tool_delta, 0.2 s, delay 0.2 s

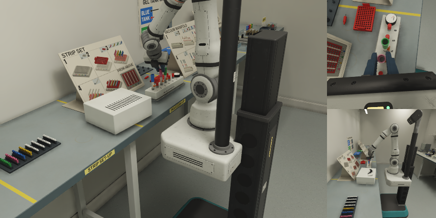R -24 477 1445, 19 79 58, 95 0 -31, 19. Base. Camera 1463, -1 43 90, 100 2 0

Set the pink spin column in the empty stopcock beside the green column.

R500500500500500500515 B500500500
